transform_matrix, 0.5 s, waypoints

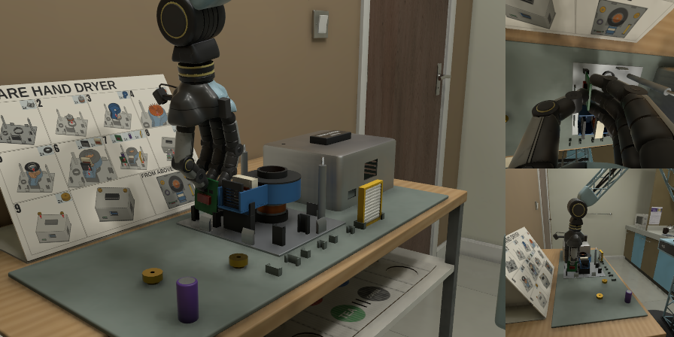R 760 78 101, 10 -14 -98, 16 -97 16, 0, tips 0 -12 174, 30 8 177, 0 8 178, -30 8 177. Camera 14 625 339, 73 -64 -24, -66 -75 -1
matrix: 0.981 0.163 0.102 0.760 0.177 -0.974 -0.144 0.078 0.075 0.159 -0.984 0.101; gripper: 0.000; thumb: 0.000 -0.012 0.174; index: 0.030 0.008 0.177; middle: 0.000 0.008 0.178; ring: -0.030 0.008 0.177

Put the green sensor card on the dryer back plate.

matrix: 0.984 0.174 0.026 0.766 0.176 -0.971 -0.159 0.079 -0.003 0.161 -0.987 0.088; thumb: 0.000 0.014 0.161; index: 0.030 -0.003 0.172; middle: 0.000 -0.010 0.170; ring: -0.030 -0.003 0.172
